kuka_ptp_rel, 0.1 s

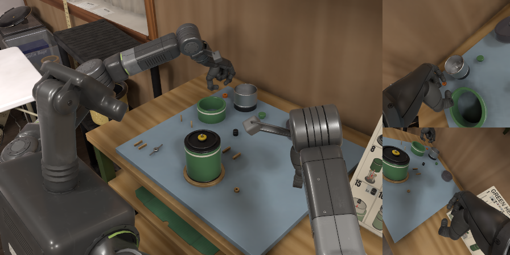R joints 135 70 -84 112 -76 84 -162, 449 -279 186, -1 0 -100, 88 47 -1, 16, tips 17 25 106, 17 69 108, 6 44 74, -10 40 66, -21 39 59. L joints 111 32 -78 69 71 -77 33, 700 192 98, -1 0 -100, -100 8 1, 13, tips 17 -27 107, 17 -67 108, 7 -44 74, -10 -40 66, -22 -39 60. Torso joints 150. Base. Camera -84 -587 745, 52 62 -59, 74 -67 -6

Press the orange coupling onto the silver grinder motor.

R: GRIP(16.3)
L: PTP_REL {A1 -0.75, A2 -1.58, A3 0.18, A4 -5.07, A5 -0.28, A6 1.56, A7 -2.33}
L: GRIP(13.6)
